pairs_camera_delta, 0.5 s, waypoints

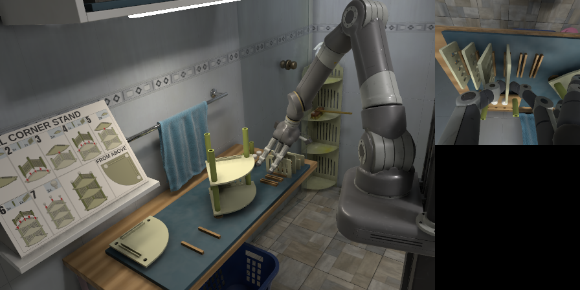R 263 51 1502, -19 79 59, -61 38 -70, 6, tips 0 -16 176, 30 124 158, 0 14 178, -30 119 162. Base. Camera 802, -9 -90 -42

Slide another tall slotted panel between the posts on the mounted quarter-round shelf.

position x=+0 y=+0 z=+0 grip=-6 thumb thumb_x=+0 thumb_y=+16 thumb_z=-6 index index_x=+0 index_y=-5 index_z=+4 middle middle_x=+0 middle_y=-23 middle_z=-10 ring ring_x=+0 ring_y=+1 ring_z=+0 | base forward=+0 left=+0 turn_left=+0.0
